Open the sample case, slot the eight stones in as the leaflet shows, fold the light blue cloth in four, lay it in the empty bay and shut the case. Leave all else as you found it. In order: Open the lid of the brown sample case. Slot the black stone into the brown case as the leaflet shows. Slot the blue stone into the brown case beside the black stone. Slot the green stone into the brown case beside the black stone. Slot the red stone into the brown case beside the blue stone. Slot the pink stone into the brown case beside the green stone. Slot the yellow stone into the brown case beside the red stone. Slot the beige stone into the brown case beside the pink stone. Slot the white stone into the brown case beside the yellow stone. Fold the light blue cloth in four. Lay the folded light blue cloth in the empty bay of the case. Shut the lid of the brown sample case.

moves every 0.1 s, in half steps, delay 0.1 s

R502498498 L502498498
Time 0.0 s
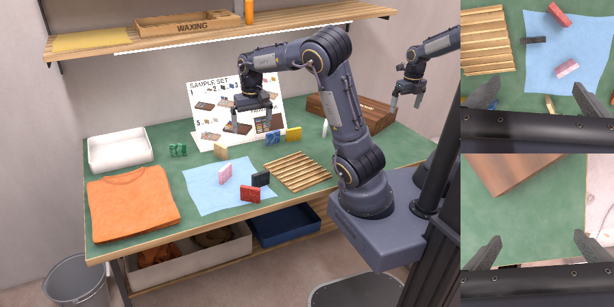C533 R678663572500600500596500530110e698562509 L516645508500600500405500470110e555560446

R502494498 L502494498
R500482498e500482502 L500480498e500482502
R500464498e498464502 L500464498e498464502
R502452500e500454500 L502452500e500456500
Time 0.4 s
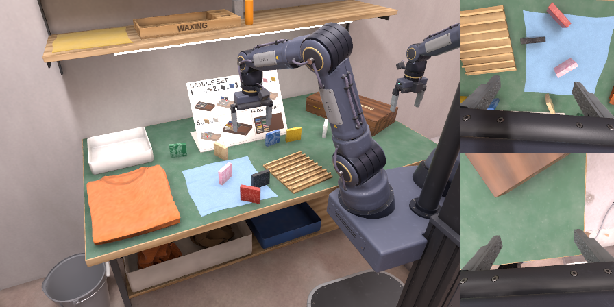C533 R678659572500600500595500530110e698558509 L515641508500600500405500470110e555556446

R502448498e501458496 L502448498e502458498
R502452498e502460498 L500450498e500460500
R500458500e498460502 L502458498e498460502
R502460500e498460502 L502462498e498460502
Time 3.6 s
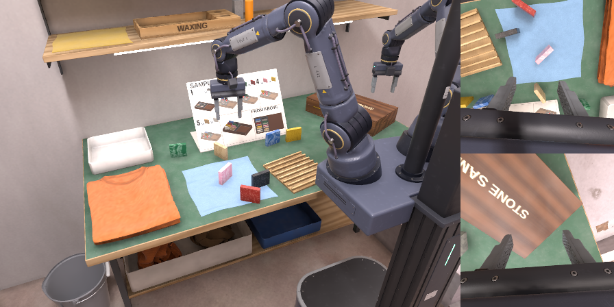C533 R669662613498600494599501483075e678556554 L494636506500600500400500494048e546541459

R509552598496562501500 L461536445500536500500
R494536606498558500500 L461536447500536500500
R484524608498552502500 L461536447500536502500
R479514598498544502500 L464534451500534502500
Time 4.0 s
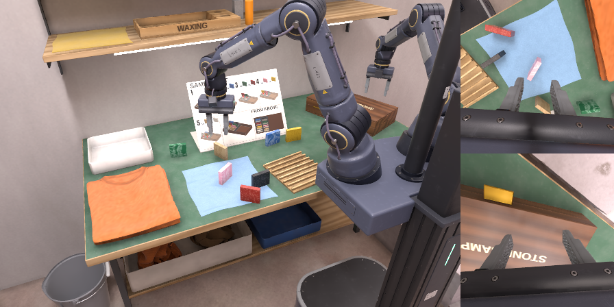C533 R668671636495600492582500442075e672576571 L485644495500600500402500522040e542543461

R481508586498538502500 L467530455500530500500
R483504563500528502500 L474522464500524500500
R490502540502516502500 L484514476500516500500
R495498519502508500500 L494506487500508502500
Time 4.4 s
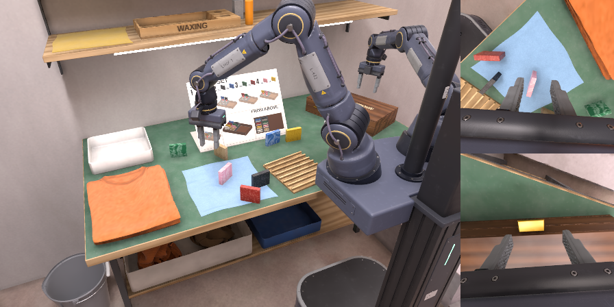C533 R665673651492599493567500426075e670594579 L479649487501600500408501539040e538545462

hold
L502498498
hold
hold
hold
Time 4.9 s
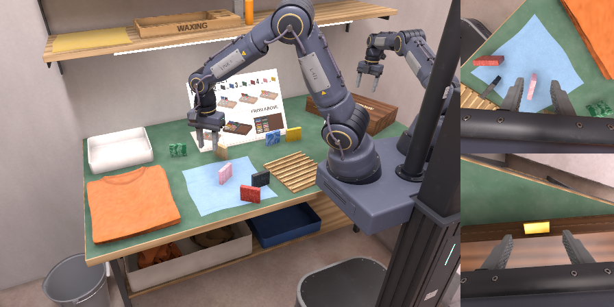C533 R665673652493599493566500425075e670595579 L479650487500600500408500540040e538545462

hold
R504496497 L502498498
hold
R502498498
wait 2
R502508498505500495500
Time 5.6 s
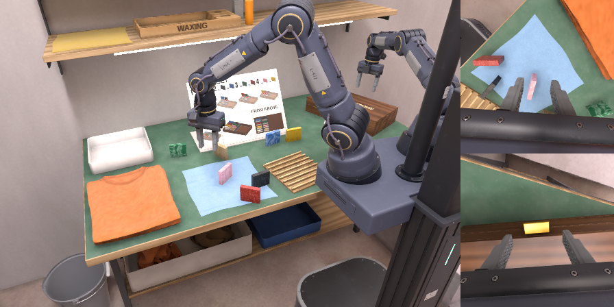C533 R665672652493599493566500425075e670595579 L479650487500600500408500540040e538545462

R500522500511500490500
R500540498511502490500 L502498498
R500552498507502493500
R502550500
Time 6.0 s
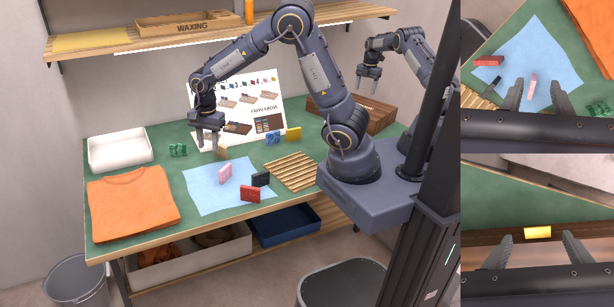C533 R665679652498600499566500425075e667594579 L479650487500600500408500540040e538545462

R502538500
R502520498
hold
hold
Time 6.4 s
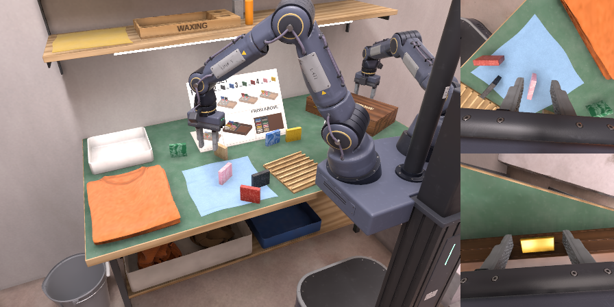C533 R665686652499600500566500425075e667597579 L479649487500600500408500540040e538545462

R502496498500500500468
R502498498
hold
hold
hold
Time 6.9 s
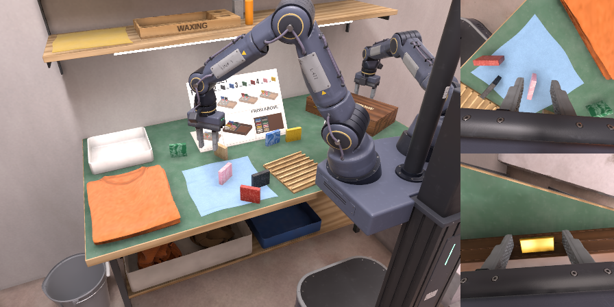C533 R665686652499600500566500425059e667597579 L479649487500600500408500540040e538545462

hold
R502496498502500498500
R502484498505500493500
R499466496512500488491
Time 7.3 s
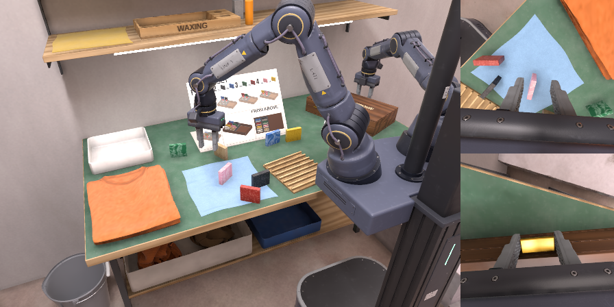C533 R665686652501600501566500425050e666595579 L479649487500600500408500540040e538545462

R495448493517500479500
R493438491522500474500
R488434488524500472500
R485436484522500472500
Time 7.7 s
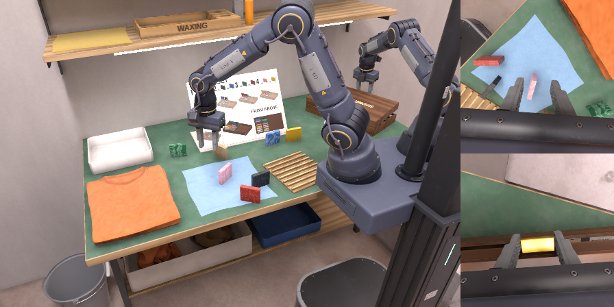C533 R664675651517597516566501425050e655580571 L479649487500600500408500540040e538545462

R481436481522500472500
R479438479522500472500
R476442475522500472500
R472444474522500472500
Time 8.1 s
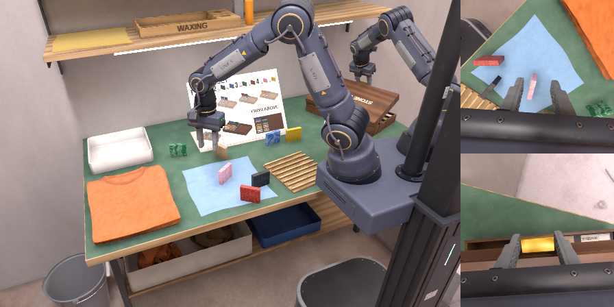C533 R660661647537587533566501425050e639570558 L479649487500600500408500540040e538545462

R469446470522500472500
R464446465524500472500
R457444458522500472500
R448444451520500475500
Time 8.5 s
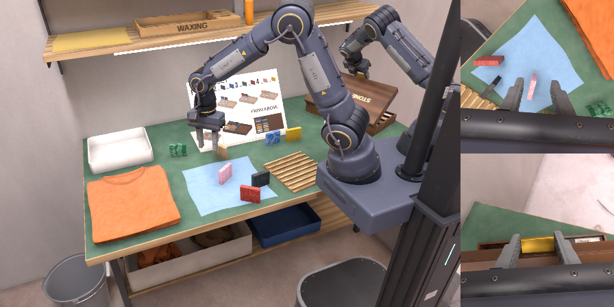C533 R653649641554569548566501425049e620571542 L479650487500600500408500540040e538545462

R441448444513500482500
R436456439508500489500
R431464436
R429474434496498503500
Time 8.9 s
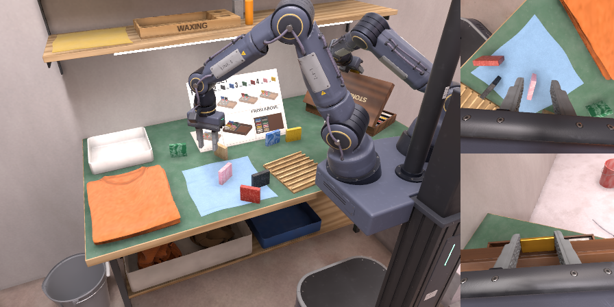C533 R640638629563556555566500425050e609571525 L479650487500600500408500540040e538545462

R427484432491500509500
R429494434488500512500
R432502438488498514500
R439508443488500512500
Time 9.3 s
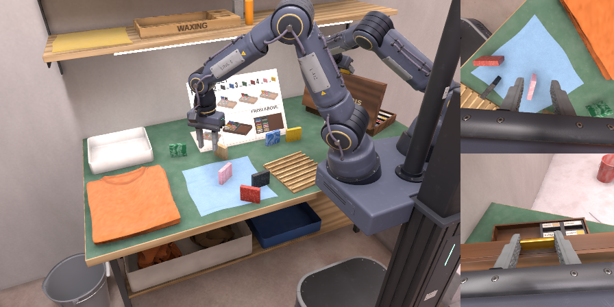C533 R624635615559562552566500425049e609567515 L479650487500600500408500540040e538545462

R450510453490500512500
R462512463491498509500
R471510472493500507500
R476510475495500507500
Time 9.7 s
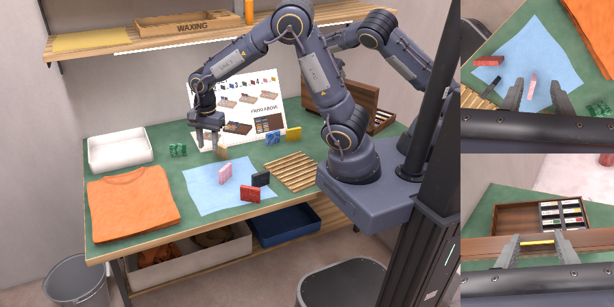C533 R613637606555568548566500425050e609566512 L479650487500600500408500540040e538545462

R486506486
hold
R502498498
hold
R502498498498500502520
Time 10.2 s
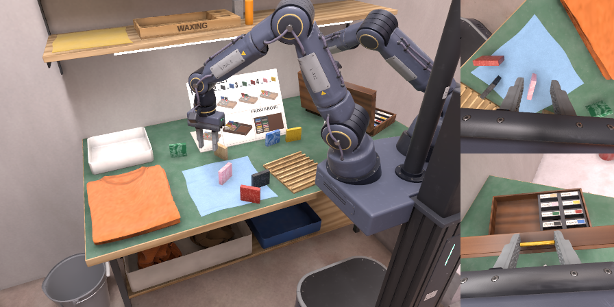C533 R611638604554570547566500425050e609566511 L479650487500600500408500540040e538545462

hold
hold
hold
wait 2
R502496498
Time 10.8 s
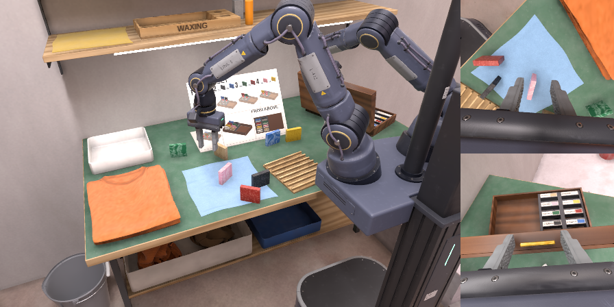C533 R610638604554570547566500425070e610565511 L479650487500600500408500540040e538545462

R492484489
R478470477498496500466
R466474463496486503500
R456488450495472505500
